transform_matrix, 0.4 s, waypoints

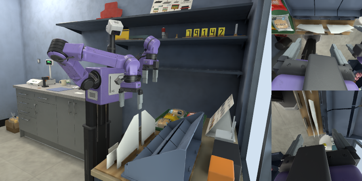R 436 -228 1135, 4 1 -100, 98 17 4, 94. L 422 -39 1248, 0 0 -100, 0 -100 0, 94. Base. Camera 964 -866 1359, -61 78 -17, 78 62 3
right matrix: -0.175 0.984 0.041 0.436 0.985 0.174 0.009 -0.228 0.002 0.042 -0.999 1.135; gripper: 0.094
left matrix: 1.000 0.001 0.001 0.422 0.001 -1.000 -0.001 -0.039 0.001 0.001 -1.000 1.248; gripper: 0.094
base: 0.000 0.000 0.000

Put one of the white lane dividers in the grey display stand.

right matrix: -0.174 0.984 0.042 0.435 0.985 0.174 0.009 -0.228 0.002 0.043 -0.999 1.103; gripper: 0.060
left matrix: 0.993 -0.117 0.003 0.420 -0.117 -0.993 0.003 -0.037 0.002 -0.004 -1.000 1.234; gripper: 0.060
base: 0.001 0.000 0.001
